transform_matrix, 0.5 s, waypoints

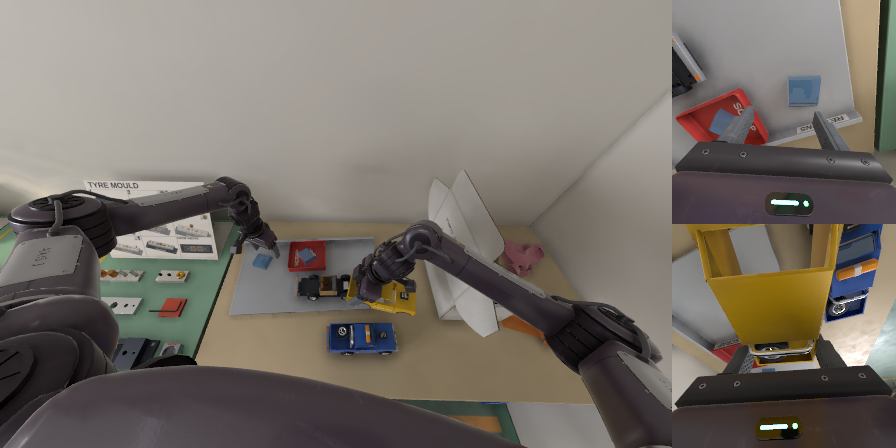R 410 25 143, 0 38 -93, -100 0 0, 71. L 506 356 90, 5 -5 -100, 21 98 -4, 80. Base. Camera 132 19 762, 63 14 -77, 22 -98 0
right matrix: -0.004 -1.000 0.001 0.410 -0.925 0.004 0.379 0.025 -0.379 0.001 -0.925 0.143; gripper: 0.071
left matrix: -0.976 0.210 0.052 0.506 0.207 0.977 -0.050 0.356 -0.061 -0.038 -0.997 0.090; gripper: 0.080
base: 0.000 0.000 0.000

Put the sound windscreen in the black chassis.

right matrix: -0.004 -1.000 0.001 0.410 -0.926 0.004 0.378 0.025 -0.378 0.001 -0.926 0.143; gripper: 0.062
left matrix: -0.996 0.087 -0.002 0.496 0.087 0.996 -0.002 0.387 0.002 -0.002 -1.000 0.085
